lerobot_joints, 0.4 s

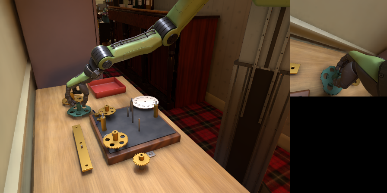R joints 17 32 59 -51 51, 523 -523 50, 3 -4 -100, 58 -81 5, 27, tips 15 26 124, 24 68 125, 6 68 125, -10 40 66. Torso joints 818. Base. Camera 864 145 430, -67 -59 -44, -67 74 1
{"j1.pos": 17.2, "j2.pos": 31.7, "j3.pos": 58.7, "j4.pos": -51.2, "j5.pos": 51.3, "grip.pos": 28, "thumb_x.pos": 15.1, "thumb_y.pos": 26.0, "thumb_z.pos": 124.2, "index_x.pos": 23.9, "index_y.pos": 67.6, "index_z.pos": 125.4, "middle_x.pos": 5.9, "middle_y.pos": 67.6, "middle_z.pos": 125.1, "ring_x.pos": -9.8, "ring_y.pos": 40.0, "ring_z.pos": 65.6, "t1.pos": 817.6, "forward.pos": 0.0, "left.pos": 0.0, "turn_left.pos": 0.0}

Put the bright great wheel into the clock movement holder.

{"j1.pos": 20.1, "j2.pos": 32.0, "j3.pos": 61.0, "j4.pos": -56.5, "j5.pos": 50.8, "grip.pos": 28, "thumb_x.pos": 15.3, "thumb_y.pos": 26.1, "thumb_z.pos": 124.3, "index_x.pos": 24.0, "index_y.pos": 67.5, "index_z.pos": 125.4, "middle_x.pos": 5.9, "middle_y.pos": 67.7, "middle_z.pos": 125.1, "ring_x.pos": -9.8, "ring_y.pos": 40.2, "ring_z.pos": 65.4, "t1.pos": 817.6, "forward.pos": 0.0, "left.pos": 0.0, "turn_left.pos": 0.0}
